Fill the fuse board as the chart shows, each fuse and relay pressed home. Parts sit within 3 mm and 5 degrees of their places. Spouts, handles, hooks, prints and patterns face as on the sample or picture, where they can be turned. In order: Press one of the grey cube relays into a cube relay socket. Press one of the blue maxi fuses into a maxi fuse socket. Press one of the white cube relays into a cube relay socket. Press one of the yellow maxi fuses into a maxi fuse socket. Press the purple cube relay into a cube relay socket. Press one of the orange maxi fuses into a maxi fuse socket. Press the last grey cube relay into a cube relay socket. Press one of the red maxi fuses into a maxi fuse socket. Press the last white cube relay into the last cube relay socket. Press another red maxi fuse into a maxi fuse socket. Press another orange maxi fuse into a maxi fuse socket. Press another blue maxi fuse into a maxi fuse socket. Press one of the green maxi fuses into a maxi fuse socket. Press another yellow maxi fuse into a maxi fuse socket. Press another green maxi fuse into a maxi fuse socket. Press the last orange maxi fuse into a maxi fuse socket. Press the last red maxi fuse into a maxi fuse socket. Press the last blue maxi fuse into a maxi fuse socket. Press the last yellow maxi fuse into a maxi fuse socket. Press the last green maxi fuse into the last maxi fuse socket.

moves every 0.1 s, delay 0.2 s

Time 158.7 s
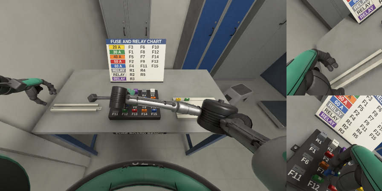C550 R472617332501600502500498600004t515535624i523555626m506555625r490542556l478542551e556579295 L388596328500600501499501400047t515485624i524422626m507422625r490460566l478461560e379569222 E500549

R486514498e489495502
R496512499e498496503
Re502498502
R501502500
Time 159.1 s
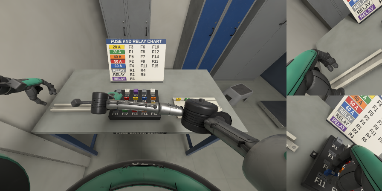C550 R459621330502600503500497600004t515535624i523555626m506555625r490542556l478542551e544577295 L388596328501600501499501400047t515485624i524422626m507422625r490460566l478461560e380569222 E500549

hold
hold
R499501500500502502500
R499502500500504503500e499497501
